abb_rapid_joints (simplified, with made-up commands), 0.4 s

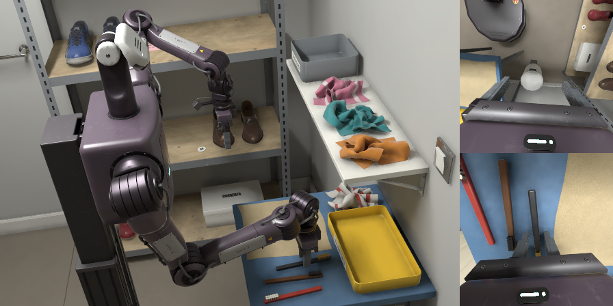R joints 11 -8 -11 90 -23 -103 31, 487 -78 25, 0 0 -100, -8 100 0, 31. L joints 7 114 -21 129 -65 10 125, 320 400 181, 0 0 -100, 0 100 0, 110. Torso joints 763. Base. Camera 240 -1187 1207, 4 82 -57, 99 -12 -9
T_ROB_R: MoveAbsJ [11.2,-7.9,-11.1,89.8,-23.2,-103.1,30.7], v10, fine, tool0;
T_ROB_R: g_MoveTo 30.9;
T_ROB_L: MoveAbsJ [7.1,113.9,-21.0,128.8,-65.0,10.5,125.2], v10, fine, tool0;
T_ROB_L: g_MoveTo 110.0;
Set_torso [762.7];
Set_base [0.0,0.0,0.0];

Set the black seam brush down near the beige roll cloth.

T_ROB_R: MoveAbsJ [11.0,-6.6,-12.3,88.7,-23.0,-101.2,31.5], v30, fine, tool0;
Set_base [0.2,0.1,0.0];
